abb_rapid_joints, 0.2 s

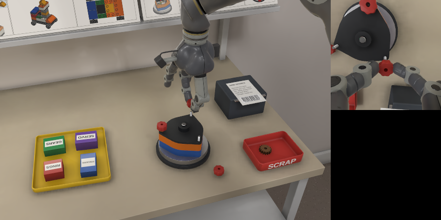R joints -24 33 -8 87 -14 70 -16, 636 186 931, 0 0 -100, 98 18 0, 20, tips 0 -23 176, 30 101 174, 0 20 178, -30 100 174. Torso joints 682. Base. Camera -134 397 1514, 78 -14 -61, -18 -98 0
MoveAbsJ [-24.0,33.3,-8.5,87.0,-14.3,70.5,-15.6], vmax, fine, tool0;
g_MoveTo 19.9;
Set_thumb [0.0,-22.8,176.0];
Set_index [30.3,100.5,173.6];
Set_middle [0.0,20.4,178.2];
Set_ring [-30.3,100.5,173.6];
Set_torso [681.9];
Set_base [0.0,0.0,0.0];

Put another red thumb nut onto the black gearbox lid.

MoveAbsJ [-24.0,33.9,-8.3,87.7,-13.7,68.9,-15.0], vmax, fine, tool0;
g_MoveTo 4.3;
Set_thumb [0.0,-12.8,172.0];
Set_index [30.3,97.5,175.1];
Set_middle [0.0,5.4,172.3];
Set_ring [-30.3,97.5,175.2];
Set_base [-0.1,0.0,0.0];
